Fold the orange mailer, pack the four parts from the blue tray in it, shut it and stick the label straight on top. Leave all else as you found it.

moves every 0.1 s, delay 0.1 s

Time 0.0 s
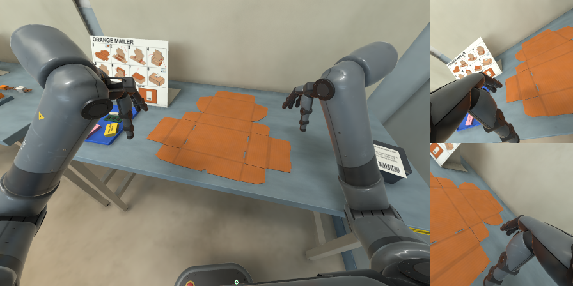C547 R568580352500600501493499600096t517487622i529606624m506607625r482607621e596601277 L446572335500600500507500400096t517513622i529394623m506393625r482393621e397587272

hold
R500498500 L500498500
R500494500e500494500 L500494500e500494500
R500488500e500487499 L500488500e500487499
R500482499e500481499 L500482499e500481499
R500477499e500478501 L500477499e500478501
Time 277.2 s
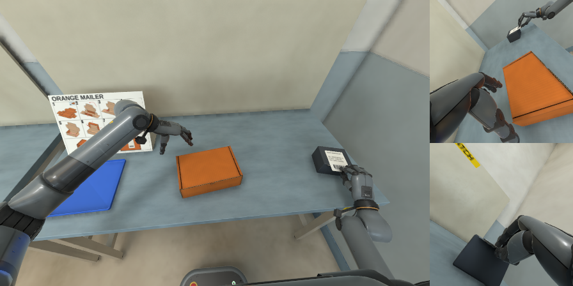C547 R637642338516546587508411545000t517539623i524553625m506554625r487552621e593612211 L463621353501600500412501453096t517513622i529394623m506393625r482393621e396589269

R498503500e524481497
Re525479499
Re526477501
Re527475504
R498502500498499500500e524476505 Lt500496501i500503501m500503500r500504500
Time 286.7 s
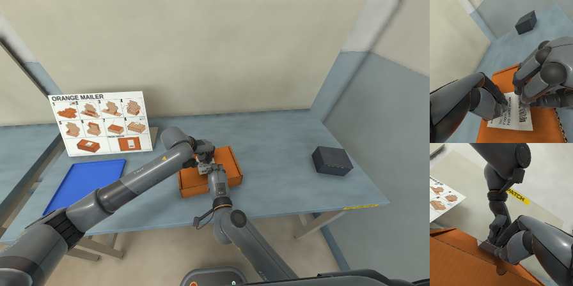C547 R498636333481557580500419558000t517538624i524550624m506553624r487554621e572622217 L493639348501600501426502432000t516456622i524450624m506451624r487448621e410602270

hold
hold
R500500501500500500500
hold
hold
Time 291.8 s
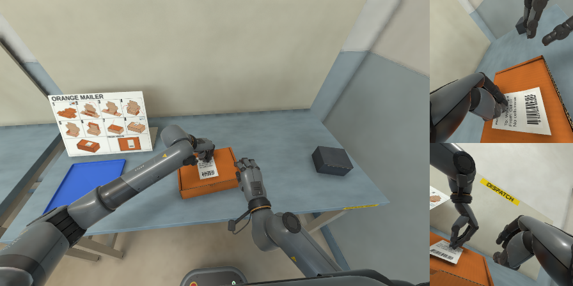C547 R524623327481557580500419558017t517530623i525563625m506564624r486563621e594610207 L493639349501600501426502433000t515456622i524450624m506451624r487448621e411602271

L504505479m500506497r500501500
L504504479
L504504479499501500500r500499500
L504504480
L504504480
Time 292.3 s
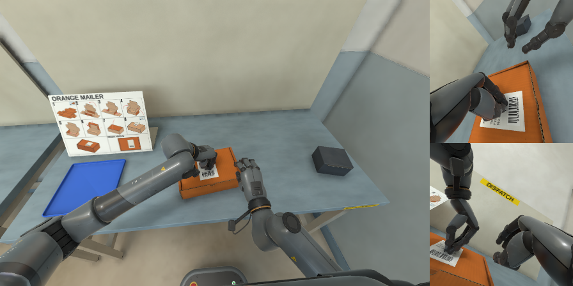C547 R524623327481557580500419558017t517530623i525563625m506564624r486563621e594610207 L495639339501600501425502434000t515456622i524450624m506450624r487449621e409604266

L505504480
L504504482t505479490i499513494
L503504486t503487494i499507496m500503498
Lt502495498i500503499m500501500
L500504497t501503500i500498501m500498501
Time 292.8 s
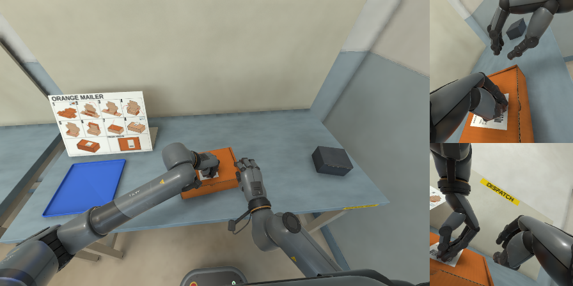C547 R524623327481557580500419558017t517530623i525563625m506564624r486563621e594610207 L498639330502600501425502434000t516457622i524449624m506450624r487448621e408607262

Lt501500499i500501500m500499500
Lt502488495i499506497m500503499
R502500502t500495500i500505500m500505500r500505500 L500500499i500505497m500501499r500498500
R507499506t500490500i501511500m500510500r499509500e502499502 L500490499t501505501i501490502m500488502r499490502
R512499510t500485500i501515500m500513500r499511500 L496480500t499530503i503470503m500470503r497472502
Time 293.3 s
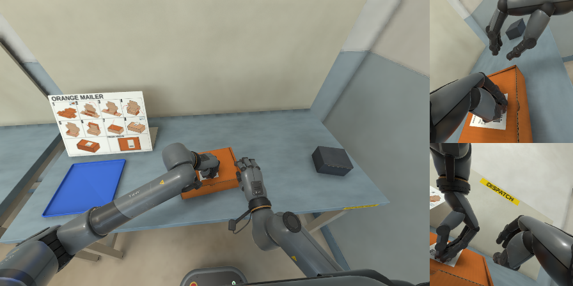C547 R526622328481557580500419558026t517526623i525568625m506568624r486568621e595610207 L498637330501600501425501434000t516457621i524447624m506447624r487445621e408606262

R516499513t500483500i502517500m500517500r499515500 L489475503t499533503i503467501m500462500r497464500
R519498515t500482500i502517500m500516500r498518500 L478476506500501500500t501533501m500472499
R520498516t500487500i501512500m500514500 L466480510500502500500i501485498
R519499516t500492500m500508500r499509500 L457485512r500495499
R518499515 L453486513500502500500
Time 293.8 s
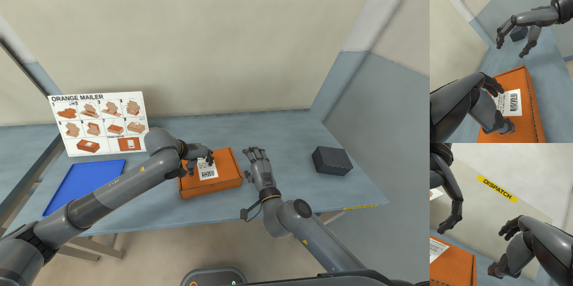C547 R534622335481557580500419558069t517504624i527590625m506590625r484589621e600608212 L486627333501600501424501435069t517496624i527412625m506410625r484410622e401601262

R519498515 L453487513500502500500
R520498515e510495509 L454487513500502500500
R519499515e508496508 L455487513499502501500
R515499513e507496508 L456488513499502501500
R511499509e505497506 L459489512
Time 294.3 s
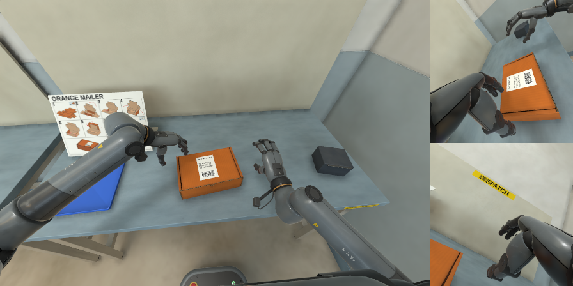C547 R545621344481557580500419558073t517502624i528591625m506592625r483591621e606604218 L461620340501600501422501438073t517498624i528409625m506409625r483408621e389590256

R506499504e503498502 L468491508500501500500
L478494505
L490497503
L498499501
hold
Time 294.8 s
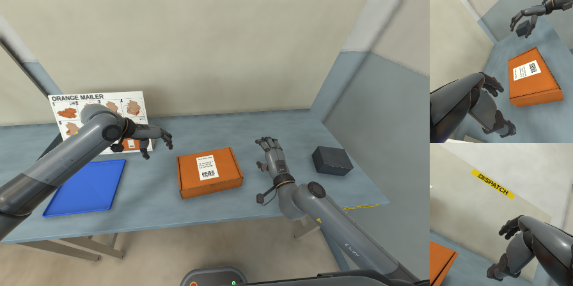C547 R547620345481557580500419558073t517502624i528591625m506592625r483591621e608603219 L448616344501600501421501439073t517498624i528409625m506409625r483408621e385585254

hold
hold
hold
R499499498
hold
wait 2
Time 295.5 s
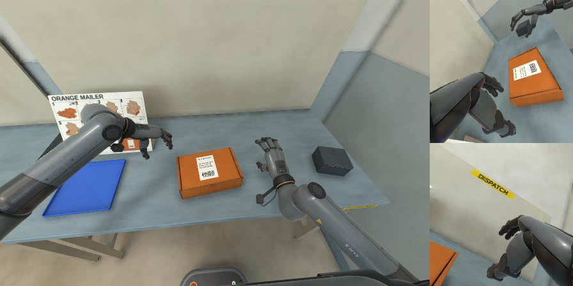C547 R547620345482557580500419558073t517502624i528591625m506592625r483591621e608603219 L448616344501600501421501439073t517498624i528409625m506409625r483408621e385585254

hold
hold
hold
hold
hold
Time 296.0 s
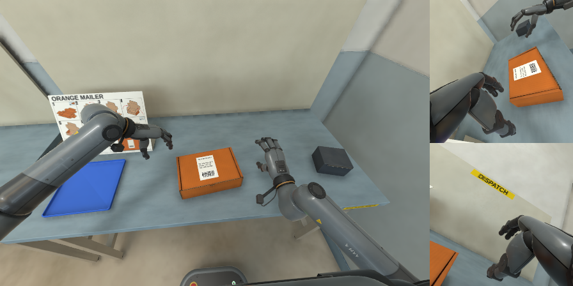C547 R547620345482557580500419558073t517502624i528591625m506592625r483591621e608603219 L448616344501600501421501439073t517498624i528409625m506409625r483408621e385585254

hold
hold
hold
hold
hold
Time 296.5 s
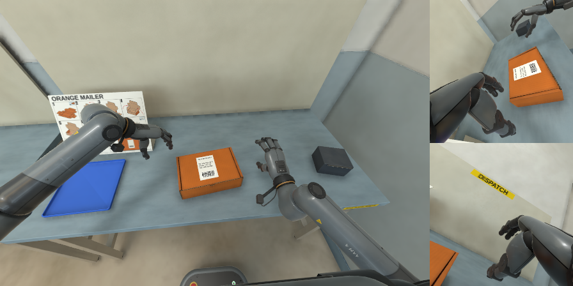C547 R547620345482557580500419558073t517502624i528591625m506592625r483591621e608603219 L448616344501600501421501439073t517498624i528409625m506409625r483408621e385585254

done
